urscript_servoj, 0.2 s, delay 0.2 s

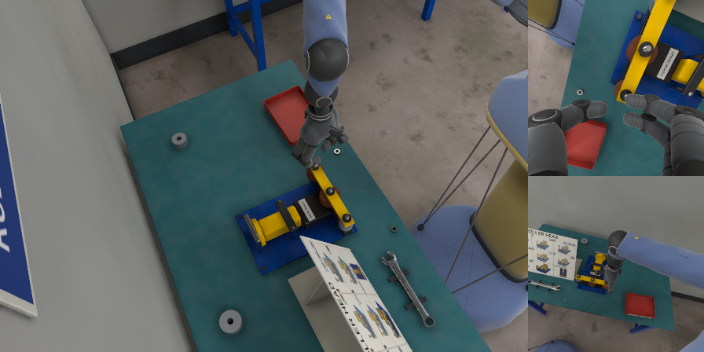R joints 112 48 -118 126 -73 6 145, 610 -257 147, 0 0 -100, 94 35 0, 24, tips 0 -24 158, 15 22 160, -15 22 160. Torso joints 750. Base. Camera 909 352 1182, -11 -50 -86, -93 35 -8
servoj([1.9628, 0.8341, -2.0615, 2.2017, -1.2683, 0.0968, 2.5305])
rq_move(215)
set_thumb([0.000, -0.024, 0.158])
set_index([0.015, 0.022, 0.160])
set_middle([-0.015, 0.022, 0.160])
set_torso([0.750])
set_base([0.000, 0.000, 0.0000])

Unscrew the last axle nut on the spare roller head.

servoj([1.9412, 0.8033, -2.0498, 2.1642, -1.2626, 0.0917, 2.6259])
set_middle([-0.015, 0.023, 0.160])
set_base([0.000, 0.000, -0.0001])
